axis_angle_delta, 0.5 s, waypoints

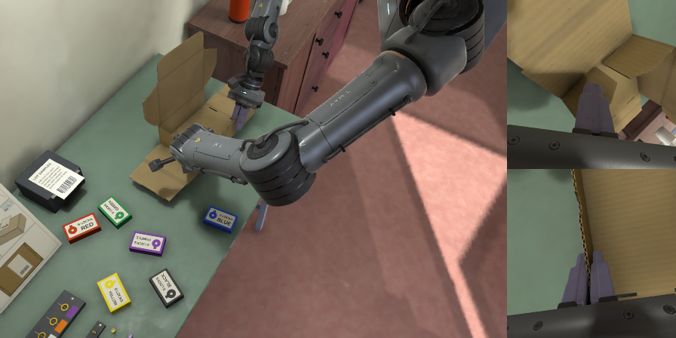R 369 -5 831, 17 55 -82, 92 -39 -7, 7. L 479 158 865, 14 -54 -83, 33 -77 55, 0. Base. Camera 320 847 1830, -2 -58 -82, -99 -12 11

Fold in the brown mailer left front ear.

right position: -0.1 0.3 0.1; rotation: 0.56 0.32 0.77 0.9; gripper: 0.0
left position: -3.9 -5.0 -0.6; rotation: -0.88 -0.28 -0.39 0.3
base: 0.0 0.0 0.0
